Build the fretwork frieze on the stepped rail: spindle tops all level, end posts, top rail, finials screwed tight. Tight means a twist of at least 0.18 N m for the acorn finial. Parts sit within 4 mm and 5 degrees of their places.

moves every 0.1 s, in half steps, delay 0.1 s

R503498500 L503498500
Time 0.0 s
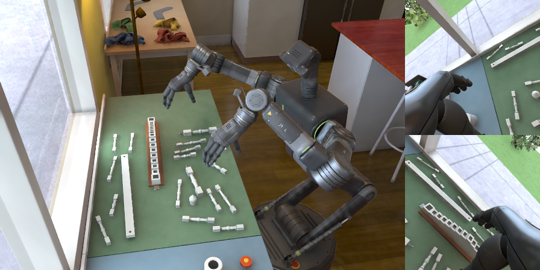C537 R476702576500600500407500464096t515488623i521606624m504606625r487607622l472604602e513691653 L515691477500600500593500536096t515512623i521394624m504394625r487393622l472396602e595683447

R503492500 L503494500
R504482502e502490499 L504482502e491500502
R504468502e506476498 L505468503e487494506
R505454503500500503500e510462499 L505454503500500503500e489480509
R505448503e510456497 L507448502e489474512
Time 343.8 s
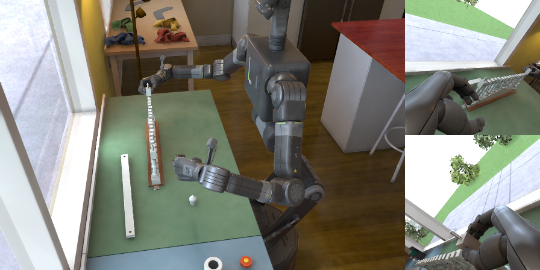C537 R432726644514507401401499486017t516532624i524564625m506564625r490543556l478542551e525717682 L487707490509550586599500490030t515475624i523431625m506431625r490460566l479461559e570723467

R502512496501502502500
R502510499
R502508499
R500504500
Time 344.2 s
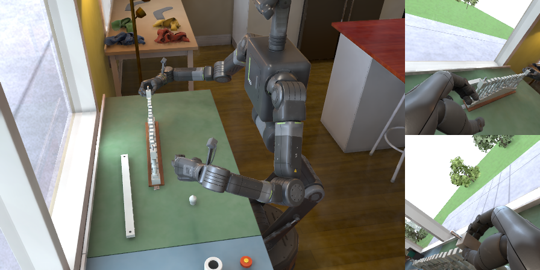C537 R433729643512508401401498488017t516532624i524564625m506564625r490543556l478542551e526719681 L487707489509550586599500490030t515475624i523431625m506431625r490460566l479461559e570723467

hold
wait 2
R500508500t504537482i496478491m499480490
R500514500
R502520499
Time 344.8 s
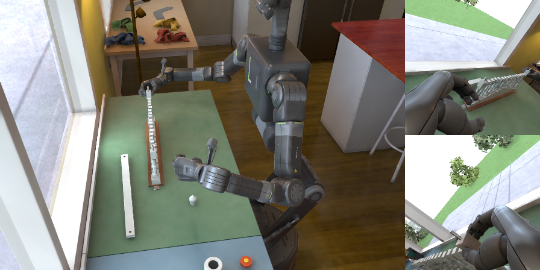C537 R432729643512507401401497488017t516532624i523564625m507563625r490543556l478542551e526719681 L487707489509550586599500490030t515475624i523431625m506431625r490460566l479461559e570723467

R502524499e500502500
R502526499
R500528500503500497500
Rt501538481
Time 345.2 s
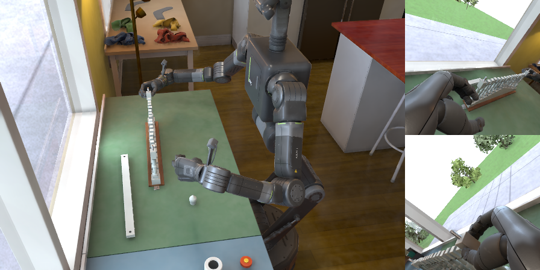C537 R433731643512507401401496488017t517532624i521564625m507563625r490543556l478542551e525719680 L488707489509550586599501490030t515475624i523431625m506431625r490460566l479461559e570724467

hold
hold
hold
R503512500t500537482m498481490
R501508502t499528488i500483494m498485493
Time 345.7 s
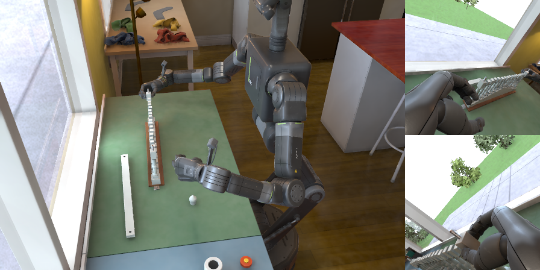C537 R432732643512507401401496488017t517532624i521564625m508563625r490543556l478542551e525719680 L488707489509550586599501490030t515475624i523431625m506431625r490460566l479461559e570724467

R501504502t500510497i500494498m499495498
R500500500t501500500i499501500m500501500
Rt500499500i499501500
R500498500t500499500i499502500m500501500
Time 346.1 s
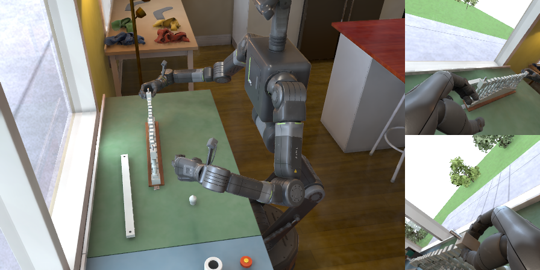C537 R433732643512508401401498488020t517530625i521565625m508565625r490543556l478542551e526719680 L487707489509550586599500490030t515475624i523431625m506431625r490460566l479461559e570724467

R500490500t500499500i500502500m500502500
R502476499t500494500i500506500m500505500r500499501l500499501
R502460499t498493500i501504500r500499502
R500448500t498504500i503497500m499496500r500497510l501498509
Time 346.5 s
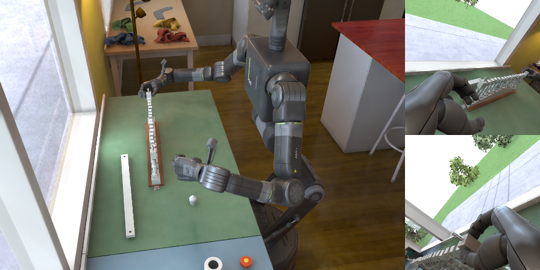C537 R433730643512508401401498487028t517526625i521569625m507569625r490543556l478541551e526719681 L487707489509550586599500490030t515475624i523431625m506431625r490460566l479461559e570724467

R500452500t498506500i503496500
R500462500t499506500i501495500m499494500
R502478499t500505500i500495500m500495500
R499486498t500505500i500495500m500495500
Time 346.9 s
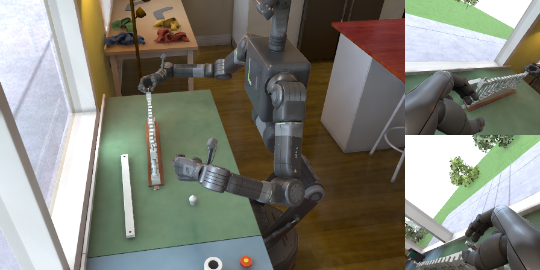C537 R433722643512508401401498487019t515530625i524565625m506563625r490540566l479539560e527717684 L487707490509550586599500490030t515475624i523431625m506431625r490460566l479461559e570724467

Rt500505500i500495500m500494500
R497500497t500505500i500495500m500494500
R500506497t500505500i500495500m500494500
R500510497i500494500m500494500
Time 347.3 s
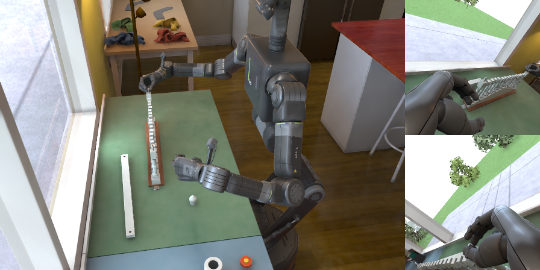C537 R432721642512508401401498488007t515536625i524559626m507556626r490540566l479539560e527716684 L487707490509550586599500490030t515475624i523431625m506431625r490460566l479461559e570724467

R502514499t500500499i500494500m500499499
R500518500i500494499
R500522500t501518494i498494497m499491495r500500499l500500499
R500526500t502530488i497490494m498486493r500500497l500500497
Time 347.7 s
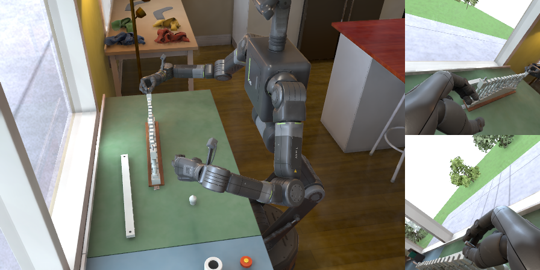C537 R432724642512508401401498488004t516536625i524553626m507555625r490540566l479539560e527717683 L487707489509550586599500490030t515475624i523431625m506431625r490460566l479461559e570724467

R500534500t503535484i496487493m498484492l501500497
R502542499t504534482i496483492m498481490r500500497
R500542500t504534481i496482491m499480489r500500497l501501498
R501542502t504533481i497482492l500500498
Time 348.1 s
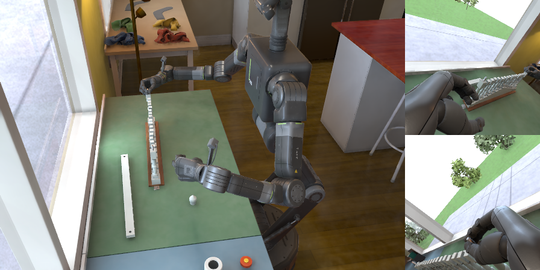C537 R432726642512507401401496488000t517544623i522554625m508553625r490540562l479539557e526718681 L488707489509550586599501490030t515475624i523431625m506431625r490460566l479461559e570724467

R500538503r500500497l500500498
Ri494484493l500500498
Ri492486493r500501497l500501498
hold
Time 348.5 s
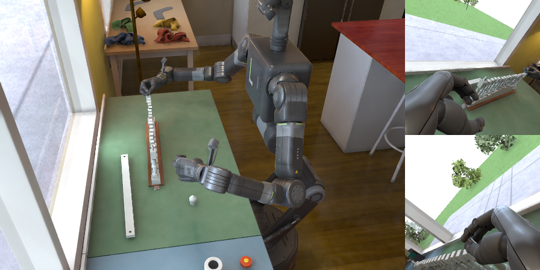C537 R432727641512507401401495488000t517544623i528552624m507553625r490540559l479540554e525719680 L488707489509550586599501490030t515475624i523431625m506431625r490460566l479461559e570724467

R500534506r500501498l500501498
R501534504t502526486i494487494m498485492r500501498 L488502502497500500500t500506500i500494500m500494500
R504534502t501519491i495491496m499488495l500501498 L480510498493498498500t500507500i500493500
R504522499t500513494i496493497m498491496r500501499 L461524494483496496500
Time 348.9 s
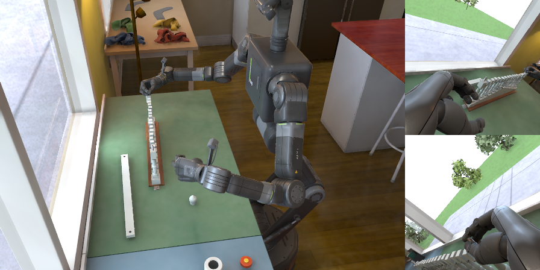C537 R432727641512507401401495488000t517544623i526554625m508553625r490541556l478541551e525719680 L487707489509551586599501490036t515478624i523428625m506427625r490460566l479461559e569724467

R504502499t499510496i497494498m497493497r499502499e514492514 L439540486474494494500
R503490500t499505498i499496499m498496498r500501500 L419552479467492492500
R501490502t501501500i501500500m501499500r500499501l500500501 L410560474461490491500
R498484507t502500500i501501500m501501500 L410564474458490491500
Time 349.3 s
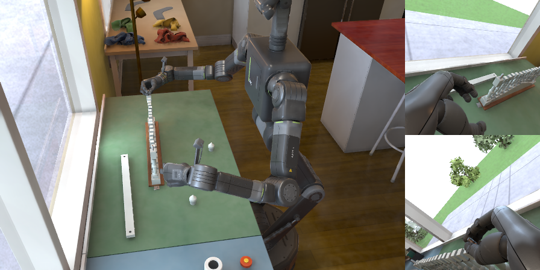C537 R433726641512508401401498488000t516543623i524554625m507553625r490542556l478542550e527718682 L476715486508564577600495494043t515482624i524424625m506425625r490460566l479461559e564720464

R499476517t502499500i501502500m501502500r500499500 L410564474457490492500
R491466526503500500500t501499500i501502500m501502500 L411564476457490492500
R478456529506500500500t500499499i500503500m501502499 L408564475457490492500
R455456506516498500500t499491500i500508500m500508498r500500503l500500501 L410564477457490492500
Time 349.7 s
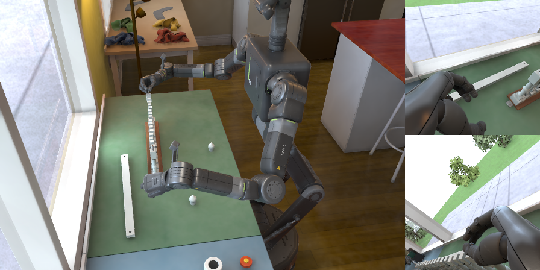C537 R432722644512509401401498488001t518540624i526556625m509557626r490541556l478542551e527716684 L459728480509581558599488502043t515482624i523424625m506425625r490460566l479461559e552715463

R435468460525496502500t498484500i499513500m499513499r500499504l501497503 L408566475457490492500
R421480422534496503500t498494501i499503500m498503500r500499507l500499503 L408568475458490491500
R416486404538496502500t498494501i499504500m498503501l501499505 L407570474458490491500
R413484400538496502500t499491501i499507500m498507501r500499503l501499504 L418574478461490494500
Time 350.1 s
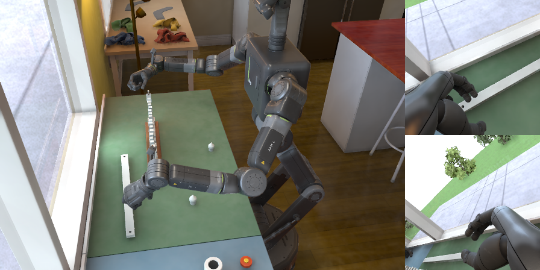C537 R420718637514525404401499485021t516530624i525565625m508565625r490540562l478540554e516710683 L442741474512593535598483511043t515482624i523424625m506425625r490460566l479461559e537711466

R415486399541496502500t499489500i499511500m499511500r500500502l501499504 L437584485462492495500
R419488398541496502500r500500502l500500502 L462580493471494496500
R428494396542496504500 L483564499480496498500
R439504394542496504500l500500501 L497538500489496499500
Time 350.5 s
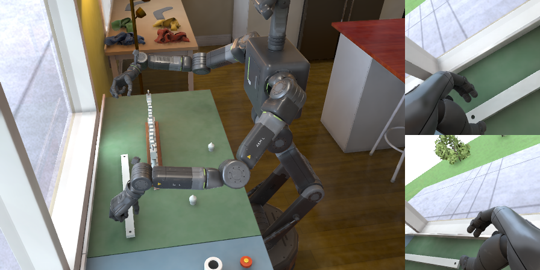C537 R404717619517549414402503482041t515519625i524575625m507576625r490540565l479539559e499702672 L431756470515598515596482519043t515482624i523424625m506425625r490460566l479461559e526709474

R455516394544496502500 L503518500
R473526397544496502500
R489536397544494502500e461472436
R505548401544494502500e475482445
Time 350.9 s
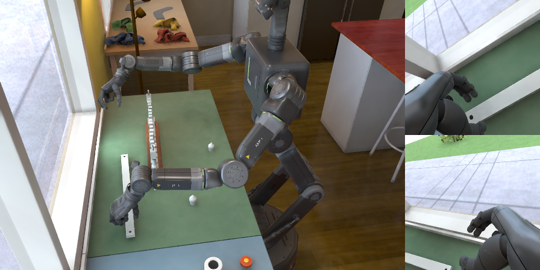C537 R396722599519570432402506480043t515519624i524576625m507576625r490540566l479539560e487694658 L431760470515598512596482521043t515482624i523424625m506425625r490460566l479461559e525710476

R521556404544494502500e481492450
R533564406542496504500e488502452
R543570406542494504500
R548572407542494504500
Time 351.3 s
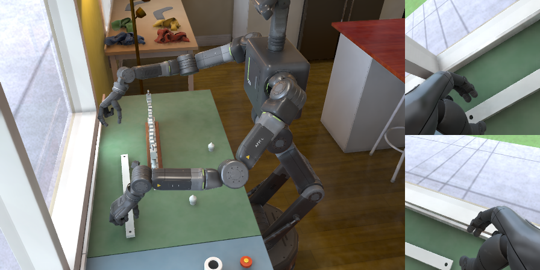C537 R399734582520587455403511479043t515518624i524576625m507576625r490540566l479539560e483693649 L431760470515598512596482521043t515482624i523424625m506425625r490460566l479461559e525710476

R551576405545494504500
R545580417544496502500
R537588435541496502500
R523582459533496501500
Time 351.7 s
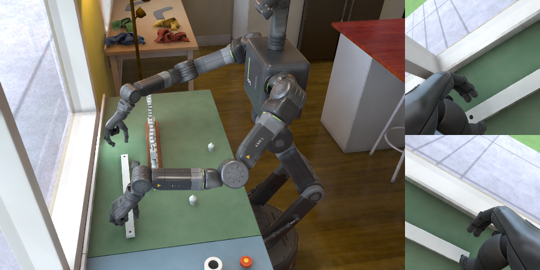C537 R408749567519596481403515479043t515518624i524576625m507576625r490540566l479539560e482694636 L431760470515598512596482521043t515482624i523424625m506425625r490460566l479461559e525710476

R513564481523496502500
R505538496514498501500
hold
R503502503
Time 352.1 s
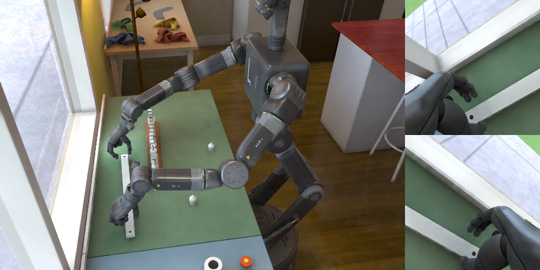C537 R410760563519598496404518479043t515518624i524576625m507576625r490540566l479539560e483696624 L431760470515598512596482521043t515482624i523424625m506425625r490460566l479461559e525710476

hold
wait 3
L503496503
L504494505
hold
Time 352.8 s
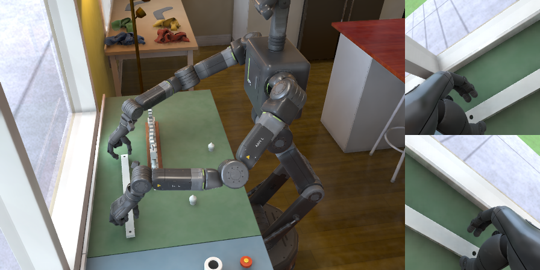C537 R410760563519598496404517479043t515518624i524576625m507576625r490540566l479539560e483696623 L431760470515598512596482521043t515482624i523424625m506425625r490460566l479461559e525710476

hold
hold
R503506503 L503506503
R503514503 L503514503
R504526502 L501528504
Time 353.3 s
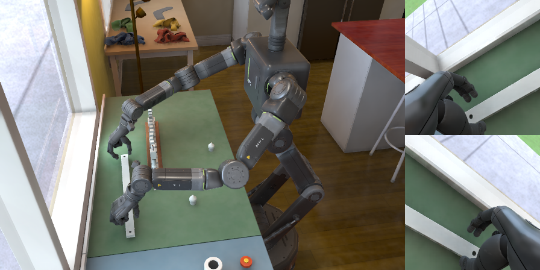C537 R410761563519598496404517479043t515518624i524576625m507576625r490540566l479539560e483696623 L431760470515598512596482521043t515482624i523424625m506425625r490460566l479461559e525710476

R504530502 L500532503
R504534502499500498500 L500534503
R503530503 L501530502501502502500
R503524503 L501524502
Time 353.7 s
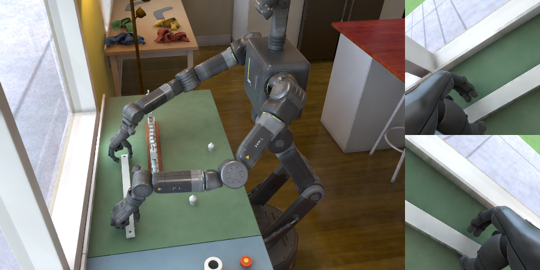C537 R410766563519598496404518479043t515518624i524576625m507576625r490540566l479539560e484698621 L431766470515598512596482521043t515482624i523424625m506425625r490460566l479461559e525711477

R503516500 L501518502
R503508500 L501508504
R503502503 L503502503
hold
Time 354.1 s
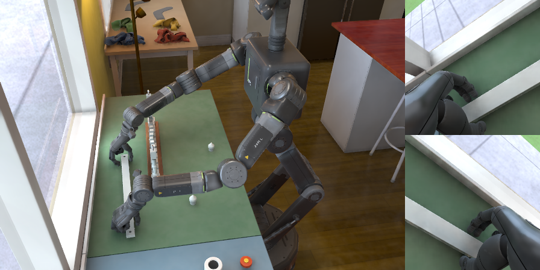C537 R410770563519598495404518479043t515518624i524576625m507576625r490540566l479539560e485699618 L431770471515598513596483520043t515482624i523424625m506425625r490460566l479461559e525712479

R503498503t500503500i500497500m500498500 Lt500497500i500502500m500503500
Rt500505500i500495500m500495500 Lt500494500i500504500m500505500
Rt500505500i500495500 Li500504500
Rt500505500i500495500m500495500 Lt500495500i500504500m500505500
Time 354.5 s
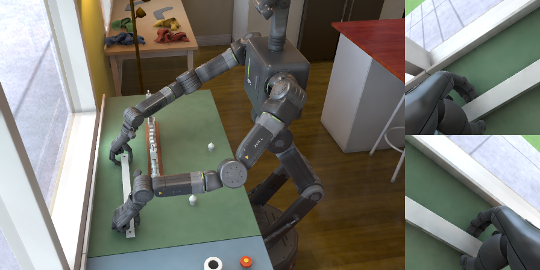C537 R410771563519598495404518479038t515521624i524573625m507574625r490540566l479539560e485699618 L431770471515598512596483520038t515479624i523426625m506427625r490460566l479461559e525712479

Rt500504500i500495500m500495500 Lt499496500i500504500m500505500
Rt500504500i500495500m500495500 Lt499496500i500504500m500505500
Rt500501500i500499500m499500500 Lt500501500i500504500m500499500
Rt501509498i500497499m500498499r500501499l500500499 Li500504500
